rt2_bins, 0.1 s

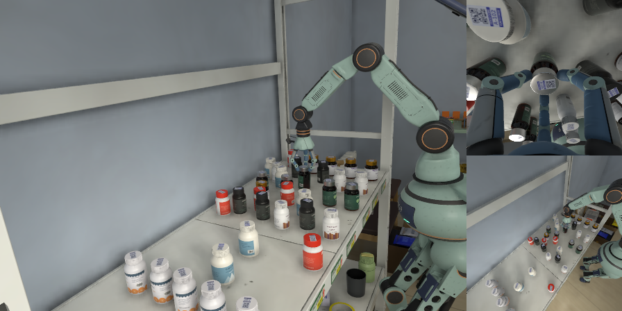R 434 -221 102, -1 0 -100, -97 -26 1, 46, tips 0 -31 146, 28 16 146, -26 15 146. Base. Camera 588 1271 601, 11 -96 -27, -99 -9 -8

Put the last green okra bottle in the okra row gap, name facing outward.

0 128 128 128 128 128 128 193 128 134 126 121 124 126 133 125 126 128 128 128
